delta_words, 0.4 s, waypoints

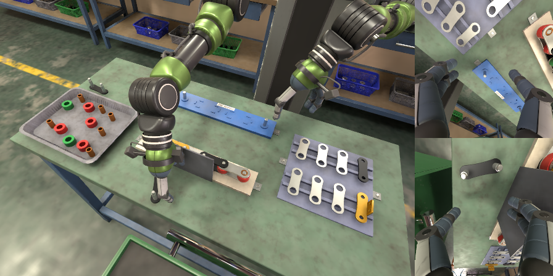R -77 518 277, 12 99 6, 11 -7 99, 85, tips 0 -52 146, 12 50 147, -12 50 147. L 251 435 449, 0 100 0, -94 0 -34, 92, tips 0 55 146, 12 -54 146, -12 -54 147. Base. Camera 1439, 2 78 62, 100 -2 0

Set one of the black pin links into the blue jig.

R left 13 down 1 away 2 tipnear 1 tipleft 2 open 1t500500500i500500500m500500500 L right 0t500500500i500500500m500500500 B500500500
